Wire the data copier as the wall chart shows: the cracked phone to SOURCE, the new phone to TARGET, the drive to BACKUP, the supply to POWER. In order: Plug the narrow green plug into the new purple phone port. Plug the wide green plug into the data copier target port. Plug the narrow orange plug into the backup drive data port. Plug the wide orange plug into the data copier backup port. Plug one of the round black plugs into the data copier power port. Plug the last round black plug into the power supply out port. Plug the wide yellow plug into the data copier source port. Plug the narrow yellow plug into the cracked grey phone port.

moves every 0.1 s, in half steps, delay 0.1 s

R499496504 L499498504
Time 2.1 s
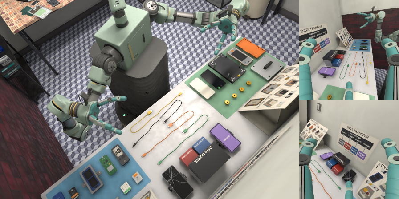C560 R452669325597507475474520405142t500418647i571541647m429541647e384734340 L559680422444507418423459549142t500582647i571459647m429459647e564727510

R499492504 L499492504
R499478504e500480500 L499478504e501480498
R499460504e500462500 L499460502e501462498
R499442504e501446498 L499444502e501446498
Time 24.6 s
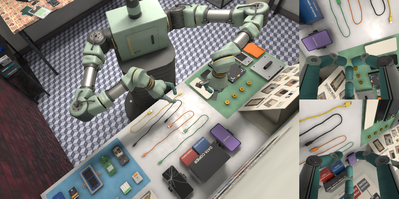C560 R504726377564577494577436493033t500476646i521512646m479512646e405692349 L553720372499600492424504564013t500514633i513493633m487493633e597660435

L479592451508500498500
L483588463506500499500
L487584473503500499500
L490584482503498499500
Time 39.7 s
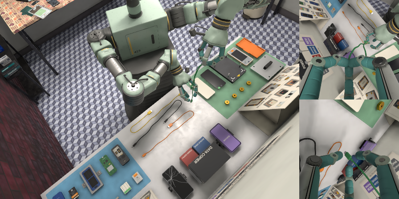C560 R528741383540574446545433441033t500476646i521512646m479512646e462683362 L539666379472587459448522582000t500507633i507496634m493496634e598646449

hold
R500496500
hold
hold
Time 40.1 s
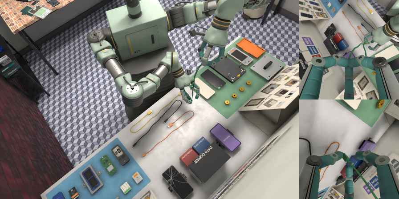C560 R530741381540574446545433441033t500476646i521512646m479512646e461685361 L539666379472587459448522582000t500507633i507496634m493496634e598646449

hold
hold
hold
R494496501
hold
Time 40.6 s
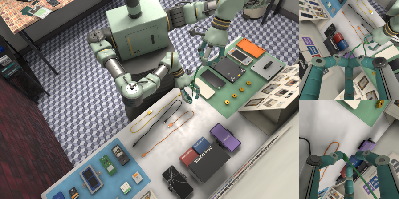C560 R530741381540574446545433441033t500476646i521512646m479512646e461685361 L539666379472587459448522582000t500507633i507496634m493496634e598646449

hold
hold
R497498498
R493498496t500504500i497498500m503498500
R493498496
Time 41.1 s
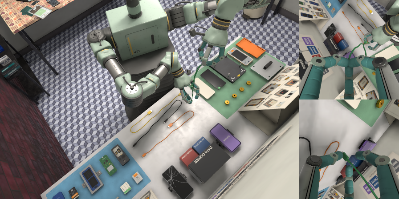C560 R529741381540574446545433441033t500476646i521512646m479512646e460685361 L539666379472587459448522582000t500507633i507496634m493496634e598646449

R494496498t500504500i496498500m504498500
Rt500504500i496498500m504498500
Rt500504500i496498500m504498500
Rt500504500i496498500m504498500
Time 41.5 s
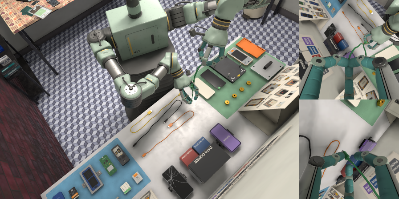C560 R529741380540574446545433441024t500481646i518510646m482510646e459685361 L539666379472587459448522582000t500507633i507496634m493496634e598646449

Rt500504500i496498500m504498500
Rt500504500i496498500m504498500
Rt500504500i496498500m504498500
Rt500504500i496498500m504498500
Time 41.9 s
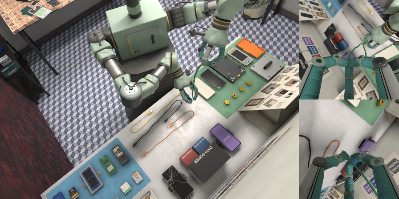C560 R529741380540574446545433441014t500486646i513508646m487508646e459685361 L539666379472587459448522582000t500507633i507496634m493496634e598646449

Rt500504500i496497500m504497500
Rt500504500i496497500m504497500
Rt500505500i496497500m504497500
Rt500505500i496497500m505497500
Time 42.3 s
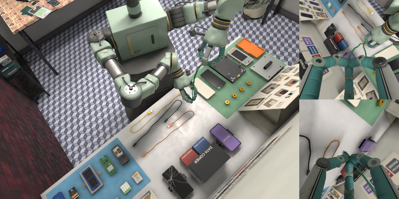C560 R529741380540574446545433441005t500490646i509505647m491505647e459685361 L539666379472587459448522582000t500507633i507496634m493496634e598646449

Rt500505500i495497500m505497500
Rt500506500i494497499m506497499
Rt500506499i493496498m508496498
Rt500505498i492496496m508496496
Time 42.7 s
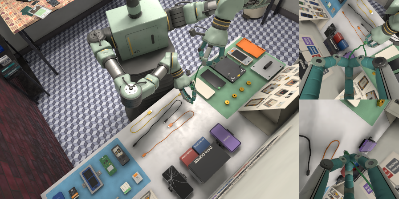C560 R529741380540574446545433441000t500494648i508504649m492504649e459685361 L539666379472587459448522582000t500507633i507496634m493496634e598646449

Rt500512493i483490489m518490489
Rt500519488i475486482m526485481
Rt500522486i473484479m528484478
Rt500519489i477486483m525486482 Lt500488491i484509486m515509486
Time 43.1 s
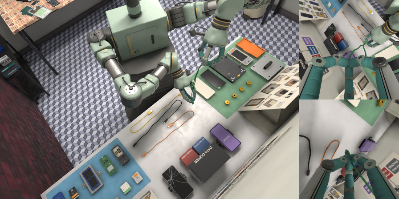C560 R529741380540574446545433441000t500495648i505504648m493504649e459685361 L539666379472587459448522582000t500507633i507496634m493496634e598646449

R497498501495488504500t500513493i483489489m517490489 L498498503m516509485
R497498501491476511500t500509495i489492493m512493493 L498500503t500488490
R497498501486464515500t500508496i490493494m511493494 L500504504i483510485
R496496502482462517500t500509495i489492493m512493492 L501506506
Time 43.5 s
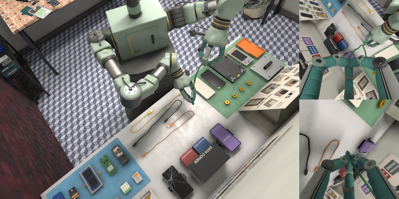C560 R529741380542574447550433446000t500495648i505504648m494504649e459686360 L539667379472587459448522582000t500506633i507496634m493496634e598646449

R494494501480462516500t500510495i487491492m514492492 L504508509
R496494502480462516500t500511494i486491491m515491490 L505510510
R497494501480462516500t500512494i485490491m516491490e480510490 L507514511
R497494501479462518500 L510518511
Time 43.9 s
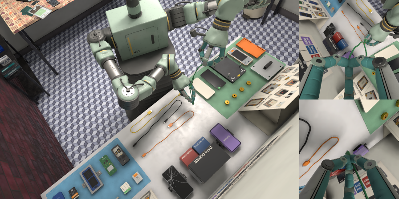C560 R529741380546573449568434467000t500495648i505504648m494504649e456686359 L540668380472587459448522582000t500506633i507496634m493496634e599648450

R496494500478462517500i486491491m515491490 L509520513
R496492500478464517500 L510520514
R494494501478464517500 L510522514
R496494502476464516500 L512524515
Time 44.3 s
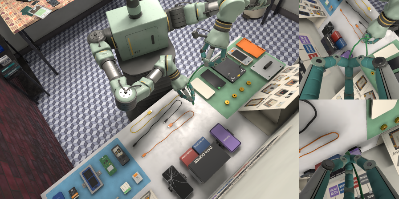C560 R529740380550571451579439493000t500495648i505504648m494504649e453686357 L542672382472587459448522582000t500506633i507496634m493496634e601651453

R496494502476464516500 L512524515
R497492501474466514500 L512524515
R496492500474466514500 L510524514
R497492501473466516500 L511524512
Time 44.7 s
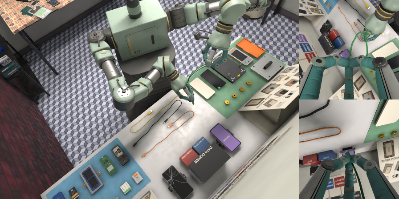C560 R529739380554569452583448520000t500495648i505504648m494504649e452684357 L545677384472587459448522582000t500506633i507496634m493496634e603655456

R498494499473466516500 L509524513
R499494497473468516500 L509524513
R500496496473468516500 L509524513
R502494494470468517500 L510524511
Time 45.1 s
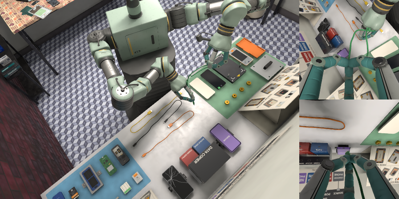C560 R529739380558566452581462545000t500495648i505504648m494504649e451681356 L547682386472587459448522582000t500506633i507496634m493496634e604659460

R504494490470470517500 L510524511
R505496489470470517500 L509524513
R507496488470470517500 L509524513
R509500486470470517500 L507524511
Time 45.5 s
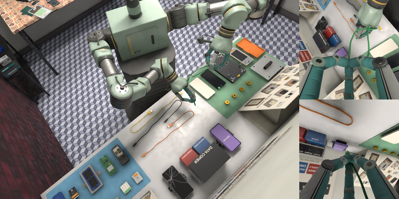C560 R530738378560564452573480565000t500495648i505504648m494504649e451678356 L549687388472587459448522582000t500506633i507496634m493496634e606662463

R510502485470472517500 L508524510
R511506483468472517500 L508524510
R511510483468472517500 L508524510
R512514484468472517500 L505524510
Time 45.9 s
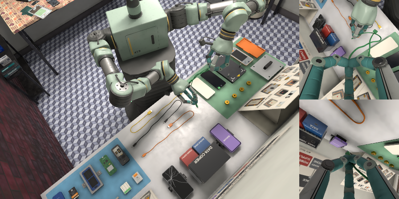C560 R532739375562561451561501579000t500495648i505504648m494504649e451675357 L551692390472587459448522582000t500506633i507496634m493496634e607666466

R513516482468474517500 L505524510
R515518481468474517500 L506522509
R513520480468474520500 L506522509
R513522480467474519500e521488511 L505524508
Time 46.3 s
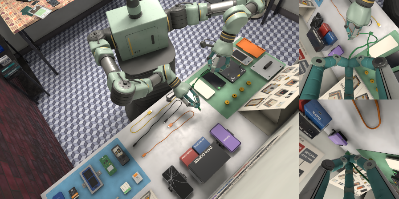C560 R535742371564558450545524586000t500495648i505504648m494504649e453674358 L553696391472587459448522582000t500506633i507496634m493496634e608669469

R515522481467476519500 L503524507
R515524481467476519500 L503524507
R516526479467476522500e520514510 L503522507
R514526478467476522500e502536497 L503520507
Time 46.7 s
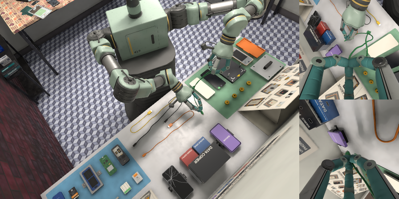C560 R538746367565555448527547584000t500495648i505504648m494504649e458672360 L554701392472587459448522582000t500506633i507496634m493496634e608671471

R515526481467478522500e499548494 L501518506
R515524481467478519500e500542496 L498514503
R513526482466478521500e503544499 L498514503e501512503
R512522484466478521500e499544497 L500508504
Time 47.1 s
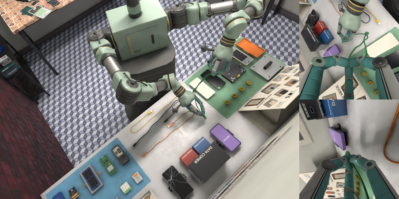C560 R541752363565553446508566575000t500495648i505504648m494504649e458678360 L555705393472587459448522582000t500506633i507496634m493496634e608673473

R511522486466480524500e495552497 L500508504e500514500
R512516484466480524500e498540499 L499502502e502508501
R511514486466480524500e503530502
R509516486466480524500e501532503 Le500500500
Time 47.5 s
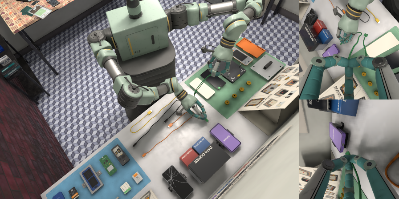C560 R544756360565551444489580559000t500495648i505504648m494504649e458686360 L555707393472587459448522582000t500506633i507496634m493496634e608674474

R509512489469480523500e501532503
R511506486471482520500e502520504
R506506490480488513500i485490490m516491489
Rt500514492i483489488m519489488
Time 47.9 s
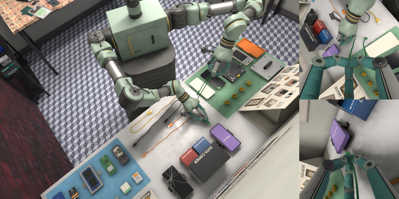C560 R546758357565549442471587541000t500495648i505504648m494504649e458691360 L555707393472587459448522583000t500506633i507496634m493496634e608674474

Rt500516491i481487486m521488486
R496500500t500513493i484489489m517490489
Rt500509495i490493493m512493493
hold
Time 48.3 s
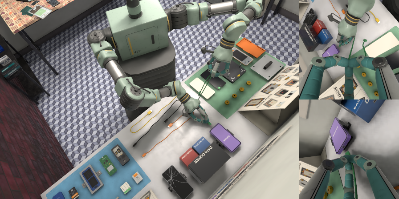C560 R547759357565549441467587537000t500495648i505504648m494504649e459691361 L555708393472587459448522583000t500506633i507496634m493496634e608674474

hold
Ri488492493m513492492
Rt500510495i487491492m514492492
Rt500511494i486490491m515491490
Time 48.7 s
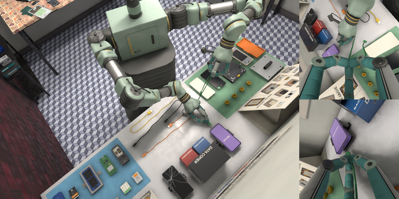C560 R547758357565549441467587537000t500495648i505505648m494504649e459690361 L555708393472587459448522582000t500506633i507496634m493496634e608674474

Rt500508496i490493494m511493493
hold
hold
Rt500509496m512493493
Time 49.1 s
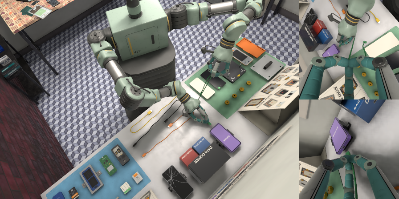C560 R547758357565549441467587537000t500495648i505504648m494504649e459690361 L555708393472587459448522582000t500506633i507496634m493496634e608674474

hold
hold
R496502502482500505500e506528506
R498502503469502511500e507556511
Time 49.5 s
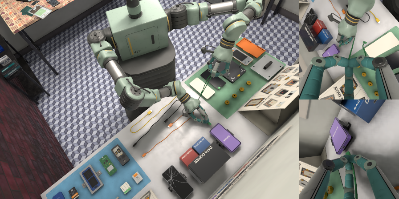C560 R547758357564549441467587536000t500495648i505505648m494504649e459690361 L555708393472587459448522582000t500506633i507496634m493496634e608674474

R498504506459502516500e516570520
R500504504456504517500e514574523
R498506503453504518500e516572527 Lt500487490m516510485
R498508503456502517500e515570529
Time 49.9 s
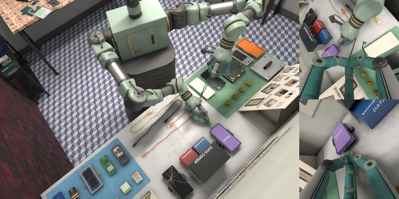C560 R548758357558542430458589518000t500495648i505505648m494504649e461699363 L555709393472587459448522583000t500507634i507496634m493496634e608674474

R494508501466502512500
Lt500487490m517510485
Li484509484
R492508497
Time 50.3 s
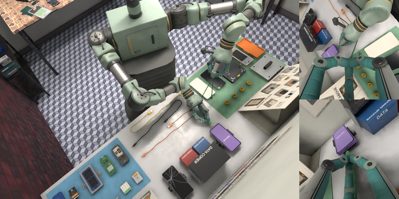C560 R548758358554536424451587507000t500495648i505505648m494504649e464707367 L555709393472587459448522583000t500506634i505497634m493496634e608674474

R492508497490496496500 Lt500486489m517510484
hold
hold
hold
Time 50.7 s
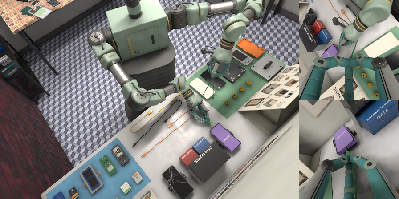C560 R548758358554535424452587506000t500495648i505505648m494504649e463707367 L555709393472587459448522583000t500506634i505497635m493496634e608674474

Lm518511484
hold
hold
hold
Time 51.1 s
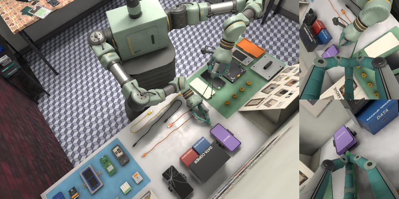C560 R548758358554535424452587506000t500495648i505505648m494504649e463707367 L555709393472587459448522583000t500506634i505497635m493496635e608674474

Li484510483
hold
hold
hold
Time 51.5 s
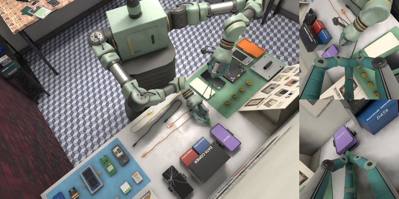C560 R548758358554535424452587506000t500495648i505505648m494504649e463707367 L555709393472587459448522583000t500506634i505497635m493496635e608674474

hold
hold
hold
hold
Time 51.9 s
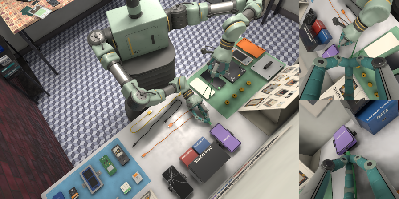C560 R548758358554535424452587506000t500495648i505505648m494504649e463707367 L555709393472587459448522583000t500506634i505497635m493496635e608674474

hold
hold
L500494496t500486489
L501500487i484509484m517510484
L501504479
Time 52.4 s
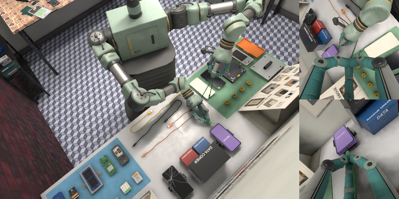C560 R548758358554535424452587506000t500495648i505505648m494504649e463707367 L555709393472587459448522583000t500506634i505497635m493496635e608674474

L501508477t500487490i485509485m517510485
L501510477
L501512477
L501514477
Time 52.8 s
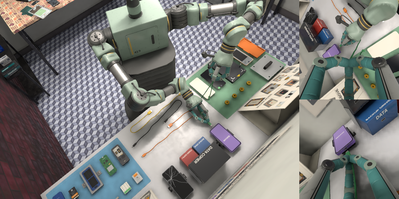C560 R548759357555534423452588504000t500495648i505505648m494504649e463708367 L555711389472587459448522582000t500506634i505496635m493495635e608675470

L499512478
L500508486m516510485
Rt500509495i489492493
Rt500510495i488491492m514492492
